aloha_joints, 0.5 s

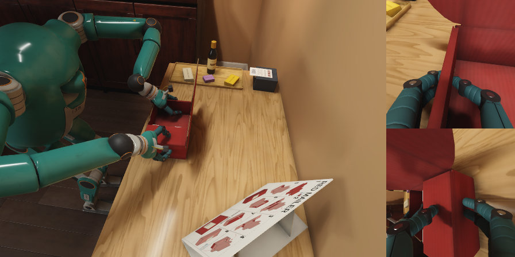R joints 105 90 -94 117 -72 20 -43, 538 -175 864, 40 63 -67, -1 -72 -69, 43, tips 0 -30 145, 12 29 146, -12 31 146. L joints 107 44 -92 116 -145 90 20, 552 70 801, 70 13 -70, 12 -99 -7, 4, tips 0 9 143, 12 -11 146, -12 -12 145. Torso joints 384. Base. Camera 660 -677 1499, -4 68 -73, 100 8 3
[1.860, 0.767, -1.609, 2.028, -2.522, 1.573, 0.343, 0.03, 0.000, 0.009, 0.143, 0.012, -0.011, 0.146, -0.012, -0.012, 0.145, 1.830, 1.571, -1.638, 2.043, -1.256, 0.348, -0.757, 0.34, 0.000, -0.030, 0.145, 0.012, 0.029, 0.146, -0.012, 0.031, 0.146, 0.384, 0.000, 0.000, 0.000]

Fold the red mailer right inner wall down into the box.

[1.853, 0.758, -1.618, 2.013, -2.523, 1.575, 0.346, 0.00, 0.000, -0.007, 0.134, 0.012, 0.003, 0.140, -0.012, 0.002, 0.139, 1.902, 1.481, -1.683, 2.197, -2.228, 0.597, 0.142, 0.33, 0.000, -0.030, 0.145, 0.012, 0.029, 0.146, -0.012, 0.027, 0.146, 0.384, 0.000, 0.000, 0.000]
